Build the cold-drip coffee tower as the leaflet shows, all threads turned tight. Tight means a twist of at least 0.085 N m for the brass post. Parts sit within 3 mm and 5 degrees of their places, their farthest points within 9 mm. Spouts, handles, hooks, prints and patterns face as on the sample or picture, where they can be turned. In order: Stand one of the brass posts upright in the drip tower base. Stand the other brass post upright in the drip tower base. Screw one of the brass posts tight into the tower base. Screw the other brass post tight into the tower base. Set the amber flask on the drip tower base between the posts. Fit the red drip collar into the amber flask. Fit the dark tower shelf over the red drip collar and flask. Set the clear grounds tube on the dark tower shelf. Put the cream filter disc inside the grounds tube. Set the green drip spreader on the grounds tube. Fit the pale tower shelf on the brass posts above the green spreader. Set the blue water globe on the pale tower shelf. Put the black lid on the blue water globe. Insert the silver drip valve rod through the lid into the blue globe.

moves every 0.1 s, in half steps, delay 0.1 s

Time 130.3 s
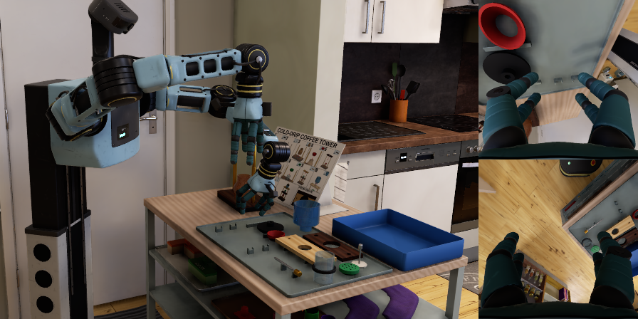C514 R508574574500600499522501598112t519434631i519566631m481566631r481434631e436531549 L516647690467591523412479457057t519536631i519463631m481464631r481536631e488565730

L536504475502524501500
hold
L505502495
hold
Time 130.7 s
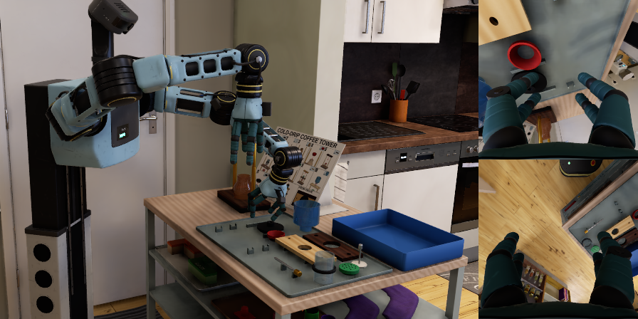C514 R507574574500600500522500598112t519434631i519566631m481566631r481434631e436531549 L524648684469590530407478471057t519536631i519463631m481464631r481536631e490568718

hold
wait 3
L499500502
L499500504
hold
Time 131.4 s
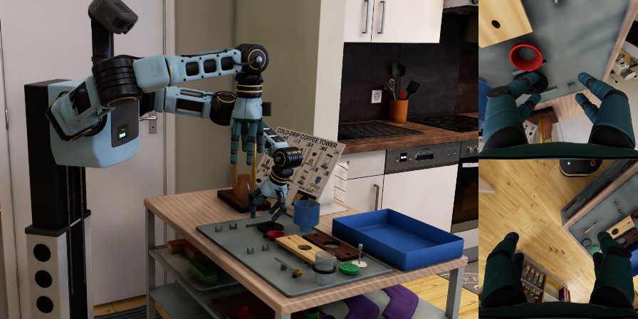C514 R508574574500600500522500598112t519434631i519566631m481566631r481434631e436531549 L525648684470591530407478472057t519536631i519463631m481464631r481536631e490568717

hold
hold
L498518501502500499500
L496540501
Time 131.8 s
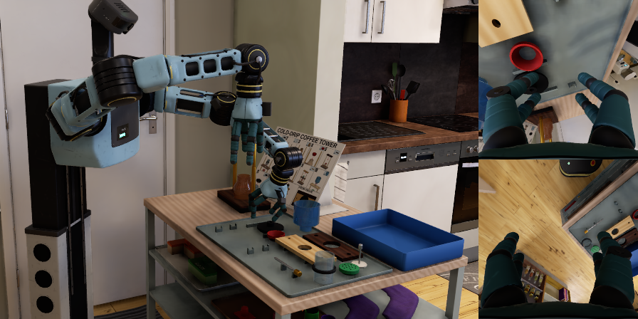C514 R508574574500600500522500598112t519434631i519566631m481566631r481434631e436531549 L525648685470591530407478472057t519536631i519463631m481464631r481536631e490568718

L496554501
L496554501
L494548498
L490540497
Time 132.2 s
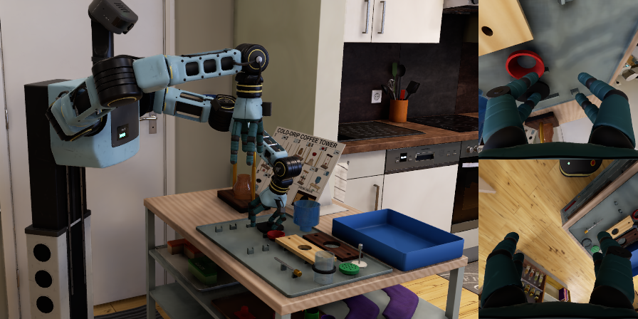C514 R508574574500600500522500598112t519434631i519566631m481566631r481434631e436531549 L524656685470590531407479471057t519536631i519463631m481464631r481536631e490572714

L483524493
L477512492
L474502489
L474496489
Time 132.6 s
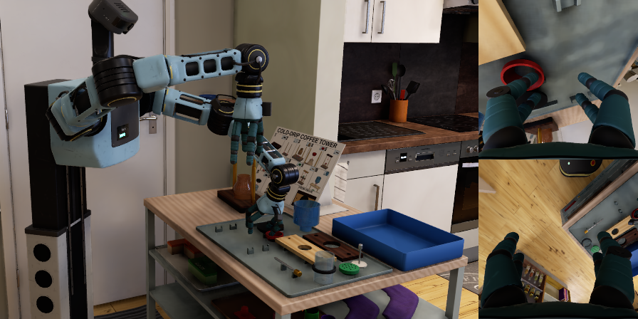C514 R508574574500600500522500598112t519434631i519566631m481566631r481434631e436531549 L522661683470590531406479471057t519536631i519463631m481464631r481536631e489575713

L483478493
L492462498498500499500
L506452502493500494500
L517452505487500488500
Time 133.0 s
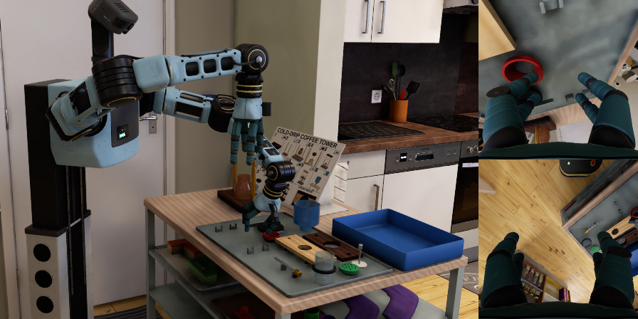C514 R508574574500600500522500598112t519434631i519566631m481566631r481434631e436531549 L520657682471591531406480472057t519536631i519463631m481464631r481536631e489573715

L529464506479500480500
L537478508472500474500e497472557
L542488507467500468500e490474566
L544492508465500468500
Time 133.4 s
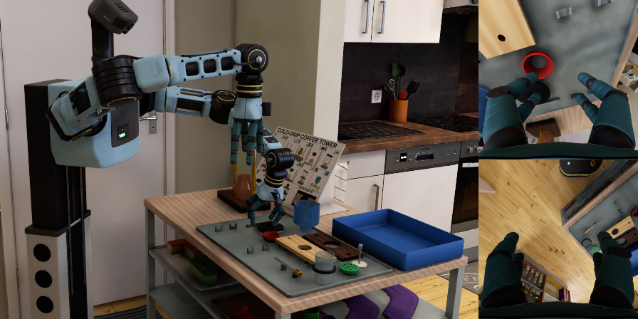C514 R507574574500600500522500598112t519434631i519566631m481566631r481434631e436531549 L525652682482596520404487474057t519536631i519463631m481464631r481536631e489568724

L538494506469500471500
L529494506473500476500
L517496505483500485500
hold
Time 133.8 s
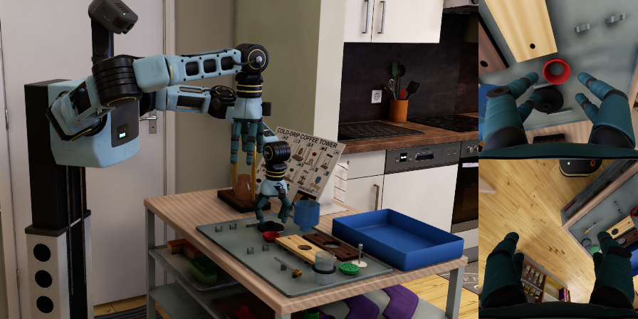C514 R507574574500600500522500598112t519434631i519566631m481566631r481434631e436531549 L532651683498600503403499475057t519536631i519463631m481464631r481536631e487565734

hold
hold
L496518499501500498500
L495536496499500498500
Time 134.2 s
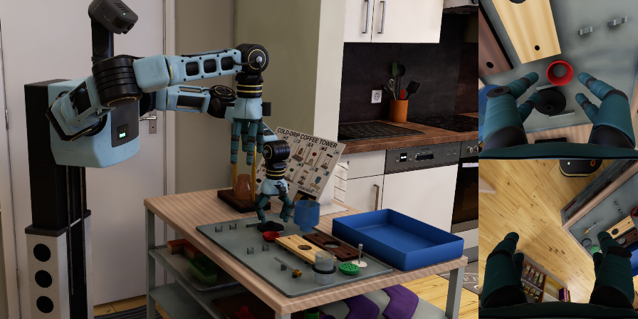C514 R508574574500600500522500598112t519434631i519566631m481566631r481434631e436531549 L533651683500600500403500475057t519536631i519463631m481464631r481536631e487565736

L495556496
L496562499
L496558499
L496546499
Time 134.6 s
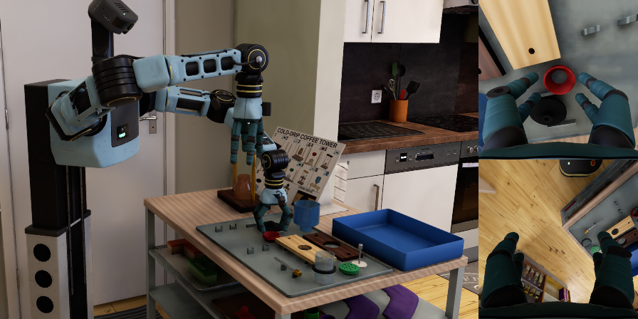C514 R508574574500600500522500598112t519434631i519566631m481566631r481434631e436531549 L532660683500600500403500475057t519536631i519463631m481464631r481536631e487569734

L498528499
hold
hold
hold
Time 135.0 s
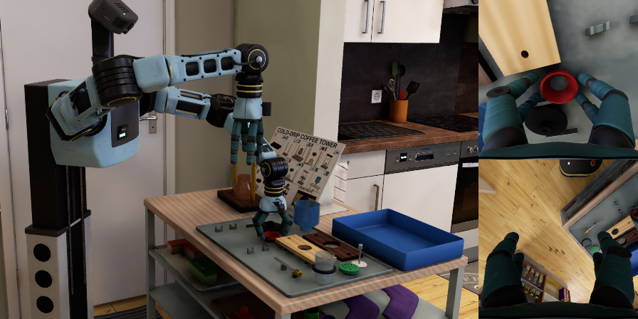C514 R507574574500600500522500598112t519434631i519566631m481566631r481434631e436531549 L532665682501600500403501475057t519536631i519463631m481464631r481536631e487572732

hold
Lt500495500i500505500m500505500r500495500
hold
Lt500495500i500505500m500505500r500495500
Lt500495500i500505500m500505500r500495500
Lt500495500i500505500m500505500r500495500
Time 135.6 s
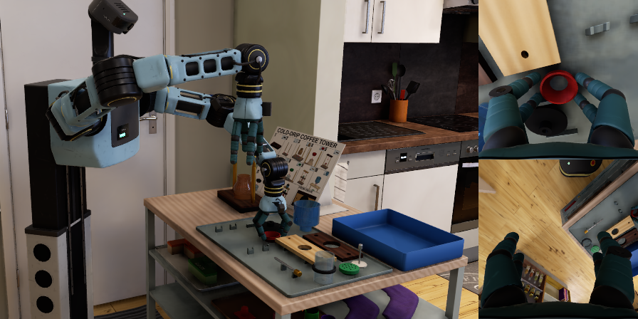C514 R508574574500600500522500598112t519434631i519566631m481566631r481434631e436531549 L532665682501600500403501475048t519532631i519468631m481468631r481532631e487572732

Lt500496500i500505500m500501500r500495500
Lt500499500i500503500m500503500
L498496501t500494499i500511498m500512498r500489498
L498478501t500489497i500518495m500520495r500482495
L497456503500498500500t500487497i500520494m500521494r500480494
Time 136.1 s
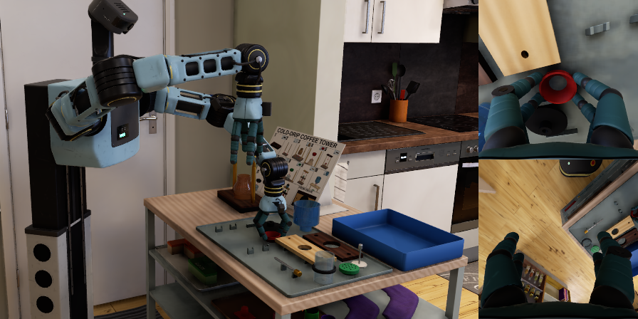C514 R508574574500600500522500598112t519434631i519566631m481566631r481434631e436531549 L532665682501600500403501475042t519529631i519471631m481470631r481529631e487572732

L490438514500492500500r500480494
L477436531500482500500
L461444558500466500500
L444456582499452502500
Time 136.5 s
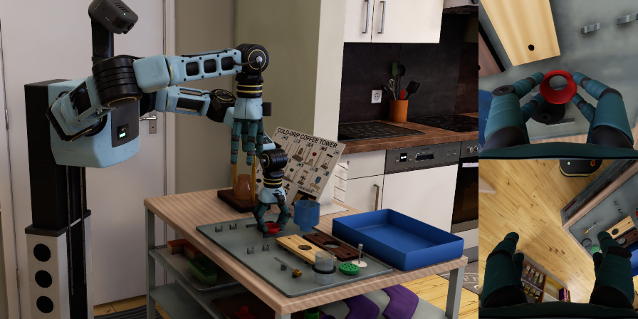C514 R508574574500600500522500598112t519434631i519566631m481566631r481434631e436531549 L531657684501600500404501471039t519527630i519472631m481471631r481528631e486568737

L433464602499440502500
L426466613499434502500
L422466618499430502500
L420468617501430502500
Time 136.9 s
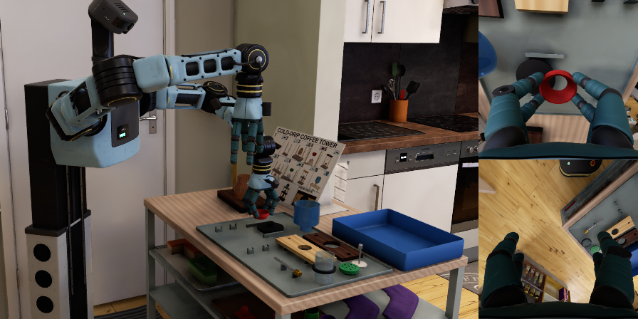C514 R508574574500600500522500598112t519434631i519566631m481566631r481434631e436531549 L522650699501600499417501444039t519527630i519472631m481471631r481528631e477563754

L422466618501430502500
L422468618501430502500
L422466618499430502500
L422466618499428502500
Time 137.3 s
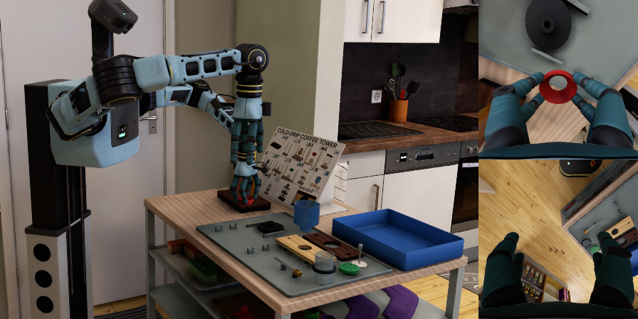C514 R508574574500600500522500598112t519434631i519566631m481566631r481434631e436531549 L509644718501600500445500416039t519527630i519472631m481471631r481528631e459561771

L420466617499428502500
L420466617501428502500e356514535
L420466617501430502500e357518521
L423468616501430502500e359520509
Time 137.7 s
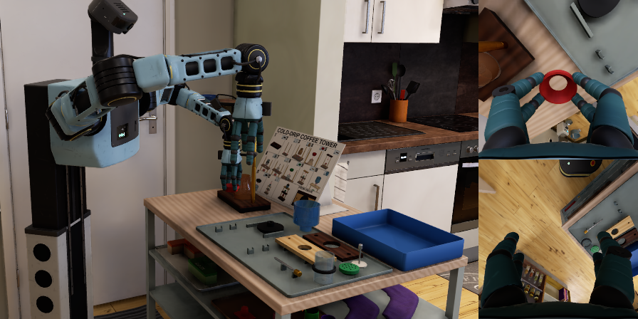C514 R507574574500600500522500598112t519434631i519566631m481566631r481434631e436531549 L497639738501600499483499402039t519527630i519472631m481471631r481528631e435562780

L423468614501432502500e368514497
L430470612501434502500e383514489
L455474604501442502500
L487482594501454502500
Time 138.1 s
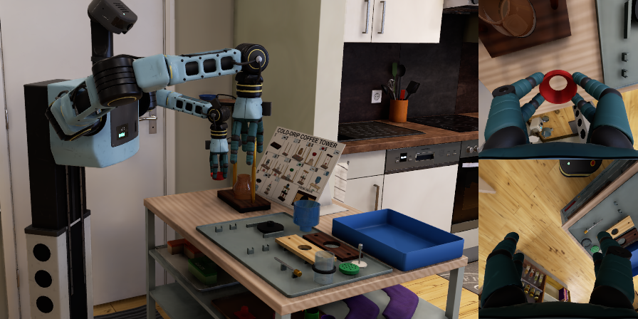C514 R507574574500600500522500598112t519434631i519566631m481566631r481434631e436531549 L485633757501600499521499402039t519527630i519472631m481471631r481528631e412565781

L527492578501470502500
L558500559
L575506545
L579508538
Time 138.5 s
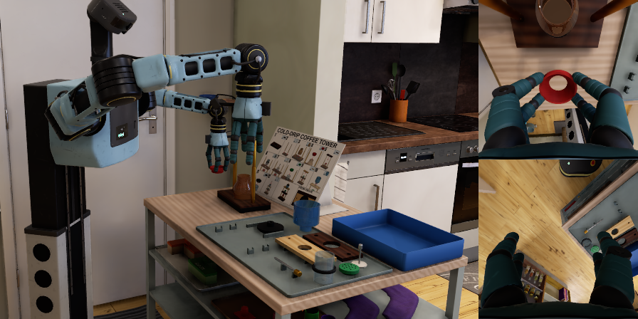C514 R507574574500600500522500598112t519434631i519566631m481566631r481434631e436531549 L486632770500600499541499409039t519527630i519472631m481471631r481528631e411565780

L568506531
L553504525
L533500515
hold
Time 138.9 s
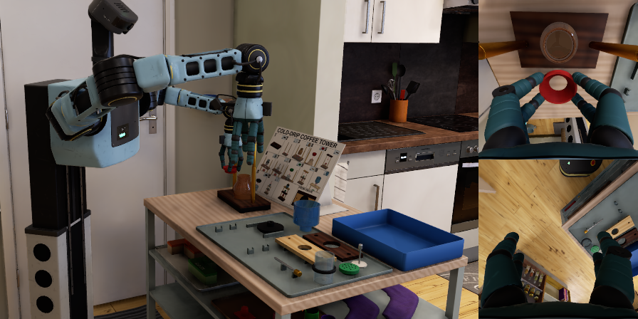C514 R508574574500600499522501598112t519434631i519566631m481566631r481434631e436531549 L498633776500600499542500409039t519527630i519472631m481471631r481528631e423564781

hold
L498498499501500498500
hold
hold
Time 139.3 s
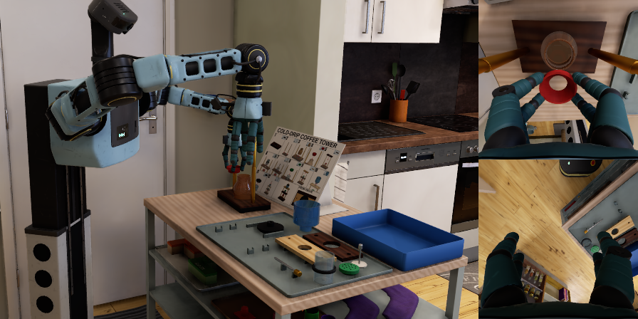C514 R508574574500600499522501598112t519434631i519566631m481566631r481434631e436531549 L501633777500600500542500409039t519527630i519472631m481471631r481528631e425563781

L515502506495500509500
L534504513493500519500
L549506519489500526500
L551506518489500524500
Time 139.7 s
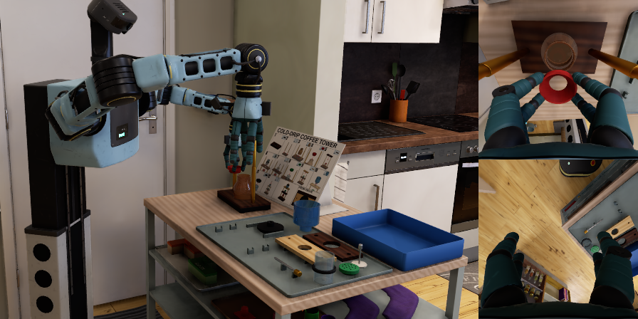C514 R507573574500600499522501598112t519434631i519566631m481566631r481434631e436531549 L503633778496600498542500409039t519527630i519472631m481471631r481528631e430563781

L539508515491500516500
L525508509495500509500
L513510506
L507512504
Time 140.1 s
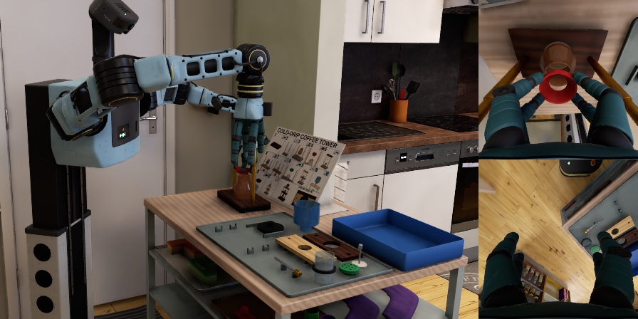C514 R508574574500600499522501598112t519434631i519566631m481566631r481434631e436531549 L510635781484598492542499409039t519527630i519472631m481471631r481528631e444561778

L505512504
L506512502502500499500
L502510501505500491500
L497510497509500482500
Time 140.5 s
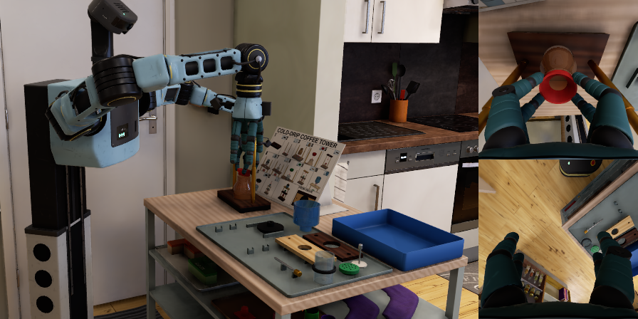C514 R507574574500600499522501598112t519434631i519566631m481566631r481434631e436531549 L511637782484598492542499409039t519527630i519472631m481471631r481528631e447561777

L491506495511500474500
L487504494512500472500
L491502495510500478500
hold
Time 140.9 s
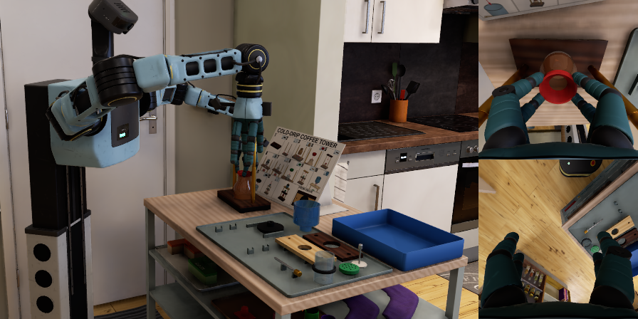C514 R507574574500600500522501598112t519434631i519566631m481566631r481434631e436531549 L511639782496600498542500409039t519527630i519472631m481471631r481528631e440562779

L499500498501500496500
L499498498
hold
hold
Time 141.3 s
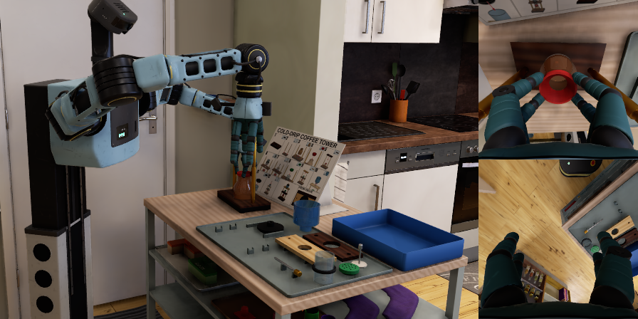C514 R508574574500600500522501598112t519434631i519566631m481566631r481434631e436531549 L511640782501600500542500409039t519527630i519472631m481471631r481528631e437562780

hold
hold
L497496497
hold
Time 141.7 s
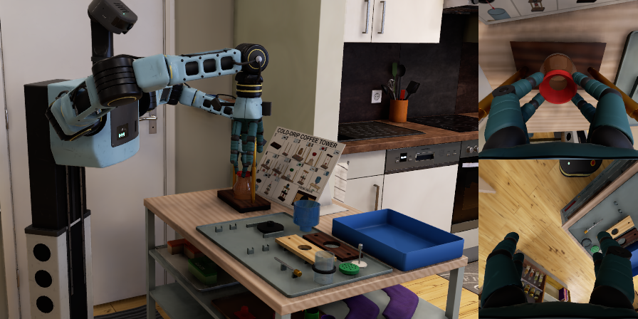C514 R508574574500600499522501598112t519434631i519566631m481566631r481434631e436531549 L511639781500600500542499409039t519527630i519472631m481471631r481528631e437562780

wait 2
L497504497t499489497i501519495m501520494r501480494
L495508496i501519495m501520494r501480494
L495508496i501519495m501520494r501480494
Li501519495m501520494r501481494
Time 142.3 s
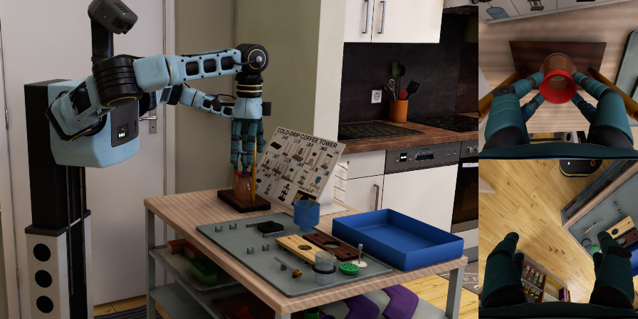C514 R508574574500600499522501598112t519434631i519566631m481566631r481434631e436531549 L511640781501600500542499409039t519527630i519472631m481471631r481528631e437562780

Li501519495m501520494r501481494
Li501519495m501520494r501481494
Li501519495m501520494r501481494
Li501519495m501520494r501481494
Lt500494499i501509498m501510498r501490498
Lt500499500i500499500m500499500r500500501
Lt500502500i500498500m500498500r500502500
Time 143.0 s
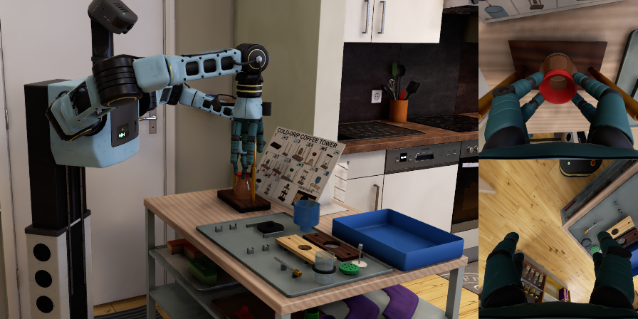C514 R508574574500600499522501598112t519434631i519566631m481566631r481434631e436531549 L510641781500600500542499409040t519528630i519471631m481471631r481529631e437562780

Lt500504500i500496500m500496500r500504500
Lt500507500i500494500m500494500r500507500
Lt500508500i500493500m500494500r500507500
Lt500505500i500496500m500496500r500504500
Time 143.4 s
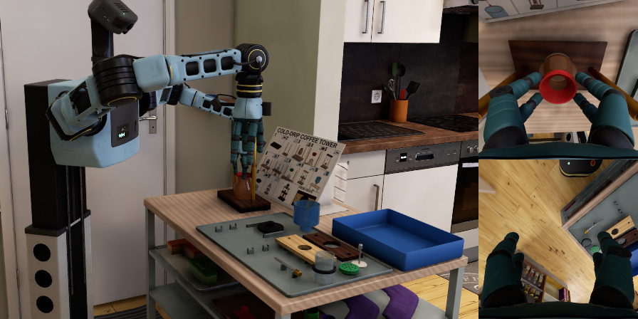C514 R508574574500600499522501598112t519434631i519566631m481566631r481434631e436531549 L510641781500600500542499409051t519534631i519466631m481466631r481534631e437562780

hold
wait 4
L498484499
L498462499
L506446502
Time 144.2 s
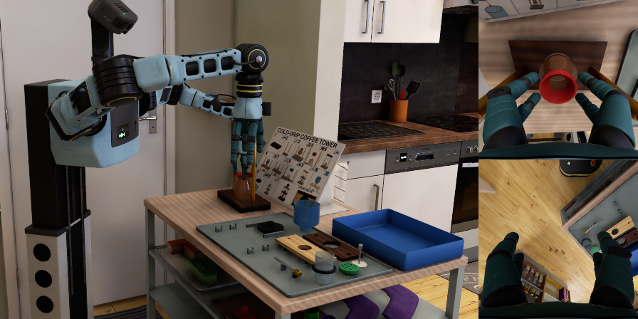C514 R508574574500600499522501598112t519434631i519566631m481566631r481434631e436531549 L510640781500600500542499409057t519537631i519464631m481463631r481537631e437562780

L521442508
L549454519
L578472534
L602486530
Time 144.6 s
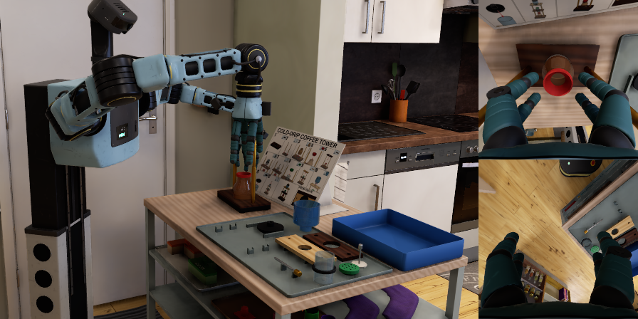C514 R507574574500600499522501598112t519434631i519566631m481566631r481434631e436531549 L513632783501600499542499409057t519537631i519464631m481463631r481537631e438561780

Re502502501 L612494508e622484446
L597494464
L568488419
L539486388
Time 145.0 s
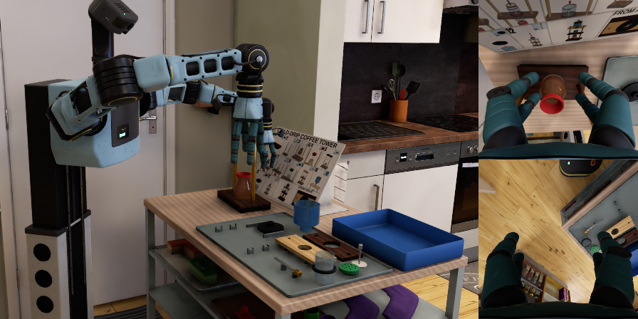C514 R508574574500600499522501598112t519434631i519566631m481566631r481434631e436531549 L531631785500600498542499409057t519537631i519464631m481463631r481537631e456559772

L520488381
L512490394
L508494417
L506494441500500500500
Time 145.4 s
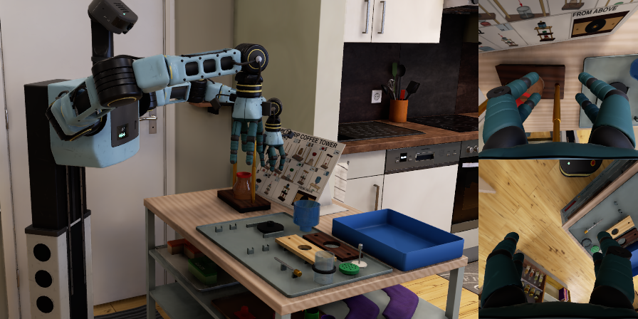C514 R507574574500600500522501598112t519434631i519566631m481566631r481434631e436531549 L536629767501600500542500409057t519537631i519464631m481463631r481537631e461558770

hold
hold
L497498497
hold
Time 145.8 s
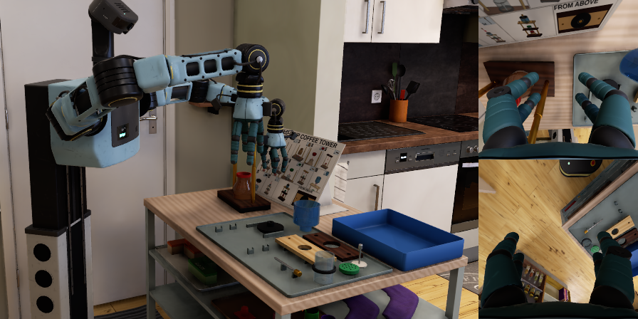C514 R508574574500600500522501598112t519434631i519566631m481566631r481434631e436531549 L538628760500600500542500409057t519537631i519464631m481463631r481537631e462558769

hold
hold
hold
B502497495
B509488481
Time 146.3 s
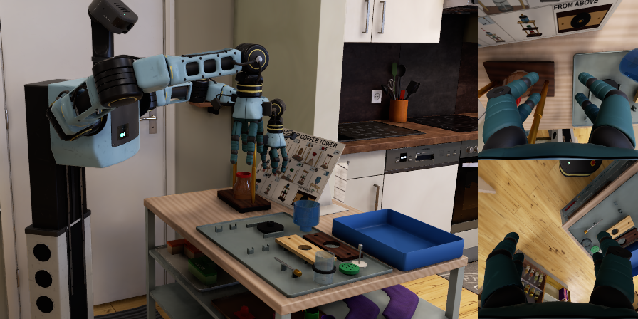C514 R508574574500600500522501598112t519434631i519566631m481566631r481434631e436531549 L537629760500600500542500409057t519537631i519464631m481463631r481537631e462558769

B517477462
B524467448
B525464443
B523467449
